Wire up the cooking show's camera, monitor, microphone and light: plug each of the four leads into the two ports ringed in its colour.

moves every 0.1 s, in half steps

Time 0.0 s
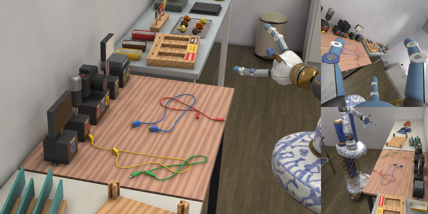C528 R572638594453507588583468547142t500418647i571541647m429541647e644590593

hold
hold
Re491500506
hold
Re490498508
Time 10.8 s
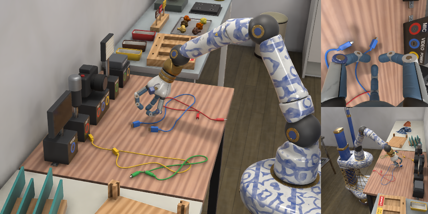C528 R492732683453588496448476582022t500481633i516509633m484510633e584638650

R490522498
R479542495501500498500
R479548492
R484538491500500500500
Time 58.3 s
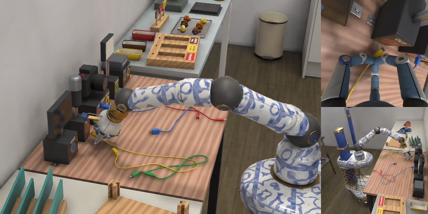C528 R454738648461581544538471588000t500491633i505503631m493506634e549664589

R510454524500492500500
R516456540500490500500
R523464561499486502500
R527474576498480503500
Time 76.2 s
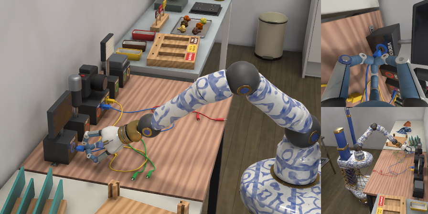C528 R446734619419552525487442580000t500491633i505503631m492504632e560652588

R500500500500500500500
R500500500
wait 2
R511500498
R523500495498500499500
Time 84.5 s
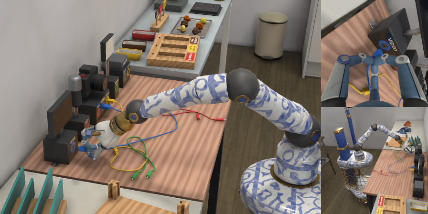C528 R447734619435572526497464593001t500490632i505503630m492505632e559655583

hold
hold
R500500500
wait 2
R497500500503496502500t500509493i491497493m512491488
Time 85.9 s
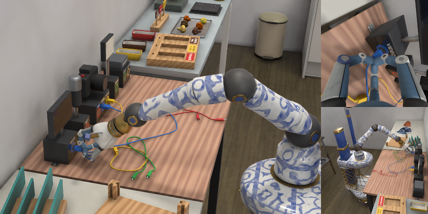C528 R443735620431568525493458591001t500490632i505502629m492504632e557656585

Rt500513491i487493489m517491486
Rt500514490i486492487m518490484
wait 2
R492500504
hold
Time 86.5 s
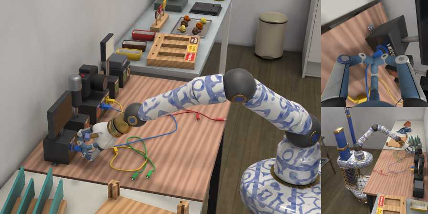C528 R443735620431568525492458591001t500490632i505502629m492504632e557656585

R490498503
hold
hold
hold
R488500506
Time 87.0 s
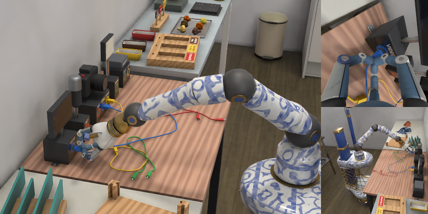C528 R443735620431568525492458591001t500490632i505502629m492504632e557656585

R484500508
R483500507
R481498506
R484500506
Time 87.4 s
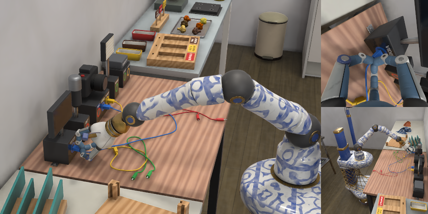C528 R442735620431568525492458591001t500490632i505502629m491504632e556657586

hold
hold
hold
R490500503t500512491i488494490m517491486
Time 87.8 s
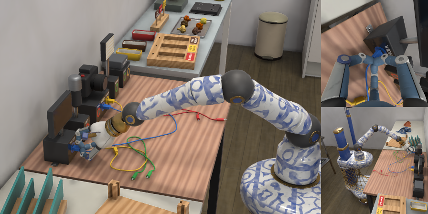C528 R442735621431568525492458591001t500490632i504502629m491504632e556657586

R494498501t500504496i497499497m508496494
R497498500t500495500i508505502m497503499
Rt500491501i512507504m492505501
R499500502t500490502i511507504m491506502
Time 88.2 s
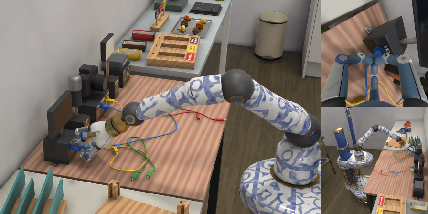C528 R441735621431567525493458591009t500486632i510505630m489506631e556657586

R503500500t500494501
R506498499t500499500m498501501
R507496497
R511488495
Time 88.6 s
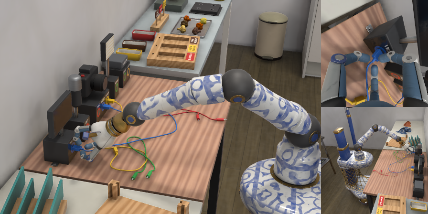C528 R442735621431567525493458591023t500481633i516510633m483510633e556656586

R516480494
R525472493
R526468491
R519478494
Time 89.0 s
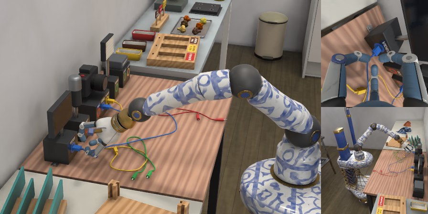C528 R447729619430567525493458591022t500481633i516510633m483509633e562652584

hold
hold
hold
R514488498493508500500
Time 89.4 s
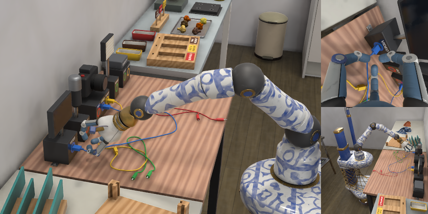C528 R447728619431567525493458591022t500481633i517510633m483509633e562651584

R525480496484516498500
R525482496478522497500
R520490499473526496500
R516494502473526493500
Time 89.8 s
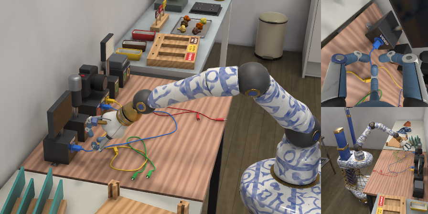C528 R452725618436572525507473596022t500481633i517510633m483509633e566649581

R513494502473526493500e497508490
R512496501474526492500
R512498501474526492500
R512498504475528490500
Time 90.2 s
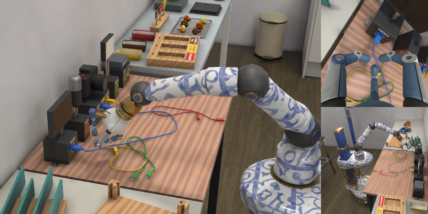C528 R456724618445580521525491597022t500481633i517510633m483509633e565651580

R512498504476526488500
R512500504478526487500
R511500505480528486500
R512500504482530485500
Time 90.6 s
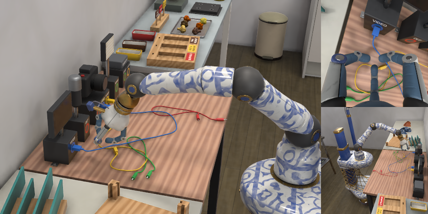C528 R459724619456588518544504590022t500481633i517510633m483509633e561653581

R513500502484530484500
R511500505488532482500
R509500504494532481500
R512502504498532482500
